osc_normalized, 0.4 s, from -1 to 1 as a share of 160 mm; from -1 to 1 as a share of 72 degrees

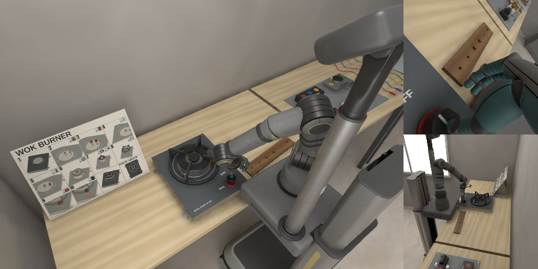R 224 162 93, 0 3 -100, 8 -100 -3, 46, tips 12 10 104, 20 69 105, 6 69 105. Base. Camera -227 626 938, 59 -39 -71, -55 -83 -1

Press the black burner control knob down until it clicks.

[0.002, 0.004, 0.044, -0.001, -0.004, 0.000, -0.16, -0.005, -0.007, 0.000, 0.000, 0.000, 0.000, 0.000, 0.000, 0.000, 0.000, 0.000, 0.000]
